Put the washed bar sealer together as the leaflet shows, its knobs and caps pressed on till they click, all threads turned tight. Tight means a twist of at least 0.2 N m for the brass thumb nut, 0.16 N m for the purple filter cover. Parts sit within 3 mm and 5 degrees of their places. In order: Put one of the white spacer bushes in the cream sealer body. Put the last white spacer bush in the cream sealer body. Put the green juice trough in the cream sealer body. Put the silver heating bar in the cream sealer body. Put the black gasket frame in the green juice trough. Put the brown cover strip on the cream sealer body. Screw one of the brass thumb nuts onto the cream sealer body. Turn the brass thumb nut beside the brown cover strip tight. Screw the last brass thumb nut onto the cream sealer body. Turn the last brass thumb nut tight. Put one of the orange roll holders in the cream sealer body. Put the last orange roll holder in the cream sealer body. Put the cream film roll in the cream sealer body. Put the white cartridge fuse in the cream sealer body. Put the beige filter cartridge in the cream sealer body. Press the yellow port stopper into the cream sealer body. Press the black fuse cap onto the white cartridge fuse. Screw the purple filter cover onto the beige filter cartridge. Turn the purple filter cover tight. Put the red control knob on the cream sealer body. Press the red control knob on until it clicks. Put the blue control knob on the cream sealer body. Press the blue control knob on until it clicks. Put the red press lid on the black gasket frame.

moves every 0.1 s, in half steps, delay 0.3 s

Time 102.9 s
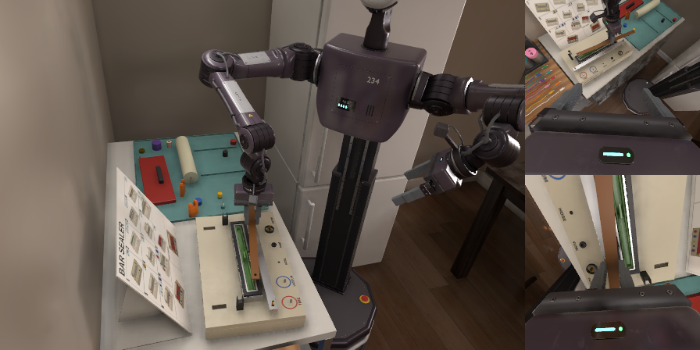C535 R505708482500600501400500493021e473611543 L590639441441574532548500588110e687591475

R508518481498494500500
R504522493
R500520500
R500514502
R500508502
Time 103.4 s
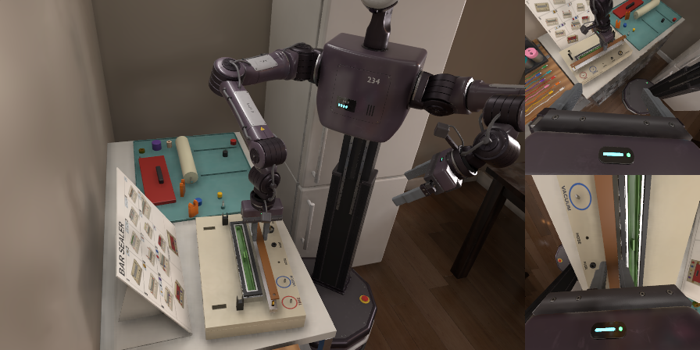C535 R511712468500600500402500481021e482612530 L590640441441574532548500588110e687591475

hold
hold
R499498504
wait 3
R497498505
hold
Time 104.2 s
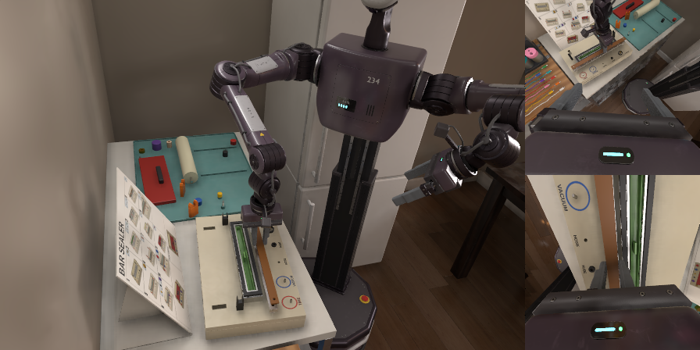C535 R512715467500600500402500481021e483614529 L590640441441574533548500588110e687591475

R497498504500498500500
hold
hold
hold
hold
hold
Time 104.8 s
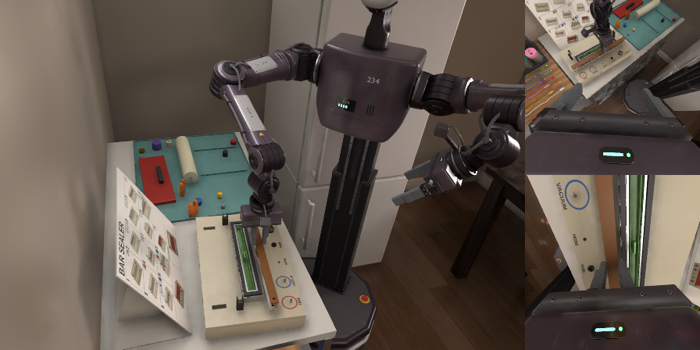C535 R511715468500600500402500480021e483614529 L590640441441574533548500588110e687591475

R499506504500502500500
R499514504
R499518504
R500516502
hold
R499502504
hold
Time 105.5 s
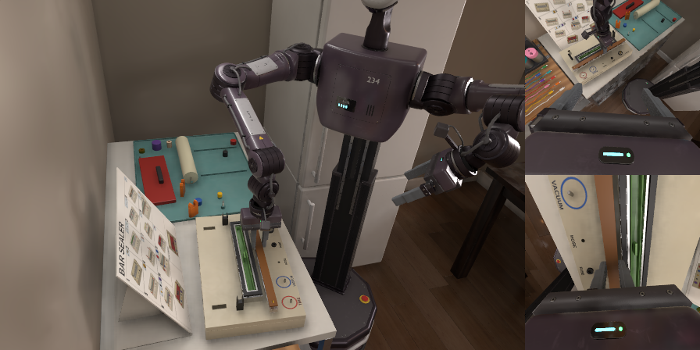C535 R511718468500600500402500481021e483616529 L590640441441574533548500588110e687591475

hold
R499498504498500500521
hold
hold
hold
hold
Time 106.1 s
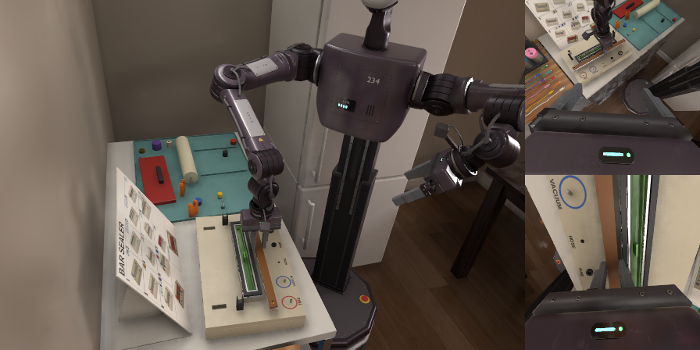C535 R511719468500600500402500481021e483617529 L590640441441574533548500588110e687591475

hold
R499496504
R497480505
R494466511
R485464532498496500500
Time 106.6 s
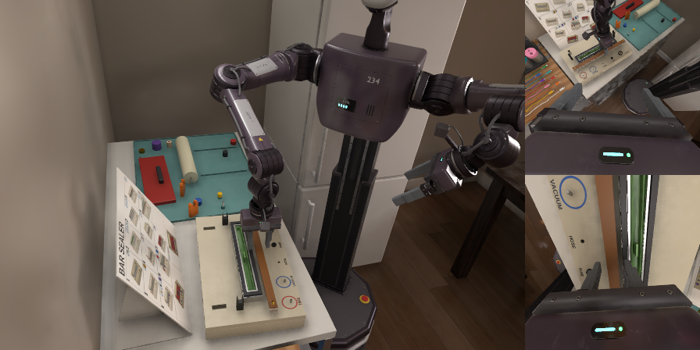C535 R511719468500600500402500481042e483617529 L590640441441574533548500588110e687591475

R472470556498494500500e462476549
R457480583496492499500e450480576
R445488601495490497500e445486599
R434496607495488497500
R428500604494488499500
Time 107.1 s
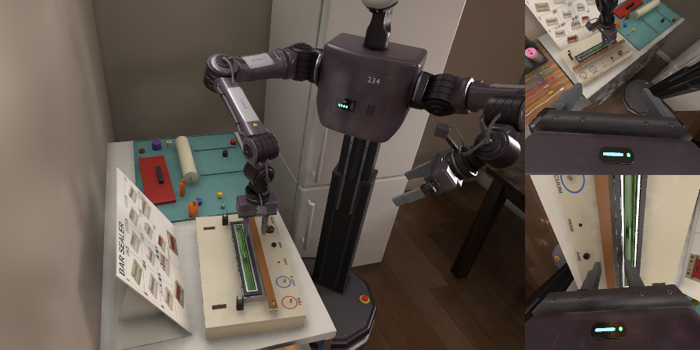C535 R507711476500600498402500478042e477612536 L591640441441574533548500588110e687591475

R419502598494488499500
R413506589495486497500
R405510579495486497500
R396512569494488499500
R390516560494488499500
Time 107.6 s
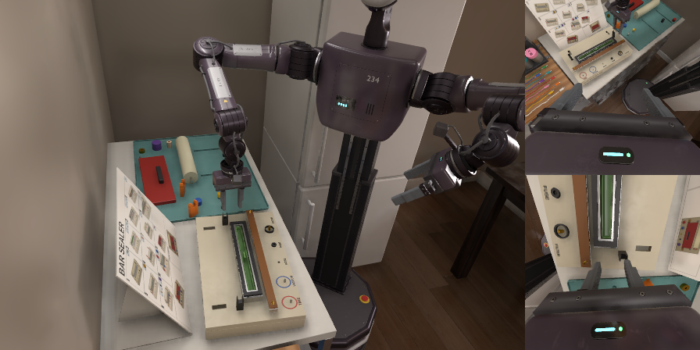C535 R489711501502600493405500468042e464611570 L590639441441574533548500588110e687591475

R386520550495486497500
R382522538495486497500
R382524527494488499500
R382526519494488499500
R387528512494488499500
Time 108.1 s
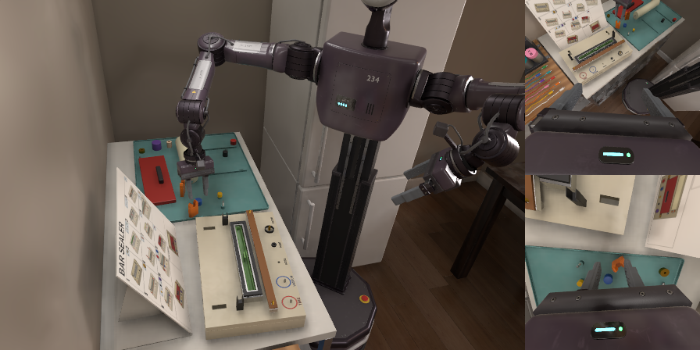C535 R460715519507599488410501456042e465614595 L590639441441574532548500588110e687591475

R407530506496492499500
R430532504496494499500
R461532502
R485528503
R498518502500500502500
